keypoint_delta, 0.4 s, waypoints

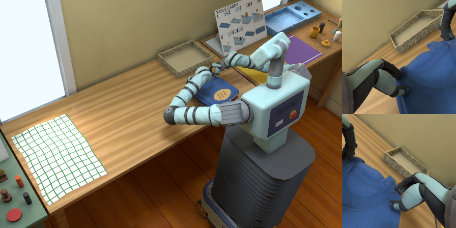R 329 1427 1646, -13 98 -12, -60 2 80, 26, tips 12 20 104, 18 59 106, 3 59 105. L 211 1430 1538, 17 98 7, 70 -7 -71, 26, tips 13 -20 105, 18 -59 105, 3 -58 105. Base. Camera 1491, 4 73 68, 100 -6 0

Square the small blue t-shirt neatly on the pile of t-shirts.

R500501501502500496496500503t501500500i500500500m500500500 L500500500503500497497500504t500500500i500500500m500500500 B500500500
